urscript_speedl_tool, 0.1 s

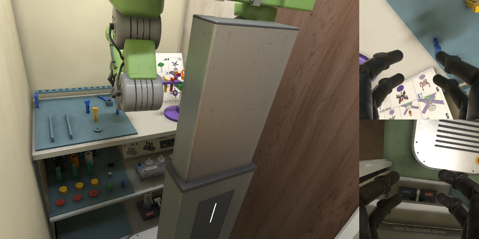R 176 859 937, 10 98 -18, -80 -3 -60, 50, tips 18 -33 147, 18 33 147, -18 33 147, -18 -33 147. L -211 435 1019, 5 97 23, -99 1 17, 42, tips 18 29 147, 18 -29 147, -18 -29 146, -18 29 146. Base. Camera 1469, 6 49 87, 99 -13 0

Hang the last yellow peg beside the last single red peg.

speedl(in_tool([0.000, 0.000, 0.000, 0.00, 0.00, 0.00]), a=5) # right
rq_move(154) # right
set_thumb([0.000, 0.000, 0.000]) # right
set_index([0.000, 0.000, 0.000]) # right
set_middle([0.000, 0.000, 0.000]) # right
set_ring([0.000, 0.000, 0.000]) # right
speedl(in_tool([0.080, 0.256, 0.072, -0.15, 0.10, -0.65]), a=5) # left
rq_move(170) # left
set_thumb([0.000, 0.000, 0.000]) # left
set_index([0.000, 0.000, 0.000]) # left
set_middle([0.000, 0.000, 0.000]) # left
set_ring([0.000, 0.000, 0.000]) # left
set_base([0.000, 0.000, 0.00])
